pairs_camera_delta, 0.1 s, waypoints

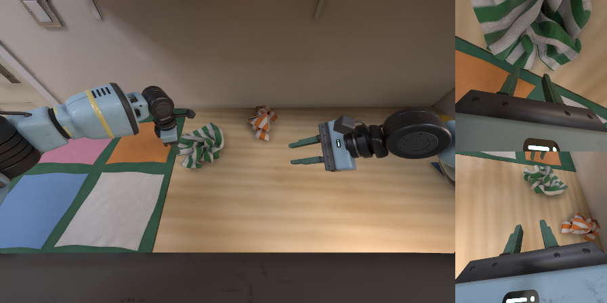R 187 6 419, -65 18 74, -1 -97 23, 36. L -203 -23 605, -2 56 83, 24 80 -54, 47. Base. Head 0 52. Camera 1304, 0 -62 -78

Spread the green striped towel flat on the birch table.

R: position x=+0 y=+0 z=+0 | L: position x=-3 y=+6 z=+23 | base forward=+0 left=+0 turn_left=+0.0 | head pan=-0.2 tilt=+0.1
